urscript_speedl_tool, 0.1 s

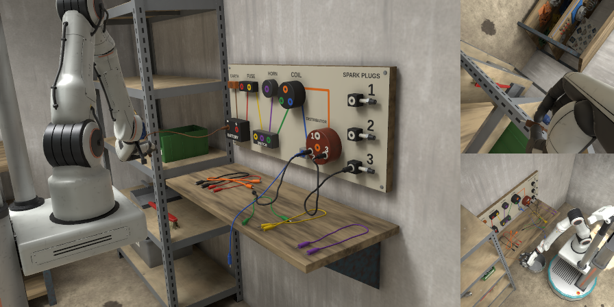R -352 400 1587, 43 31 85, -87 40 30, 0, tips 24 50 156, 26 77 157, 9 64 89, -15 61 79, -31 60 73. Base. Camera 1315, -2 26 97, 100 7 0

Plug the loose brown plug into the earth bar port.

speedl(in_tool([-0.094, -0.126, 0.070, -0.04, -0.26, -0.74]), a=5)
rq_move(255)
set_thumb([0.000, 0.000, 0.000])
set_index([0.000, 0.000, 0.000])
set_middle([0.000, 0.000, 0.000])
set_ring([0.000, 0.000, 0.000])
set_little([0.000, 0.000, 0.000])
set_base([0.000, 0.000, 0.00])
